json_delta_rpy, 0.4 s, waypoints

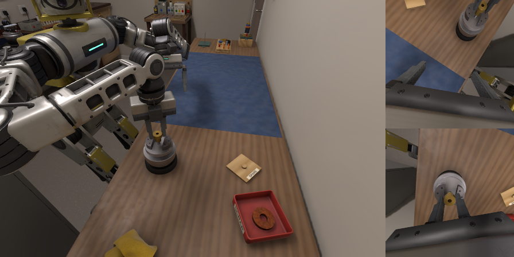R 400 -188 133, 0 0 -100, 83 55 0, 27. L 360 21 160, 20 -40 -90, -90 -45 0, 110. Base. Camera 602 -555 502, -19 73 -65, 97 26 1

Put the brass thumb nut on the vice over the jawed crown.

{"right": {"position": {"x": 0.1, "y": 0.1, "z": -10.5}, "grip": 0.00}, "left": {"position": {"x": -0.1, "y": 0.0, "z": 0.1}}}
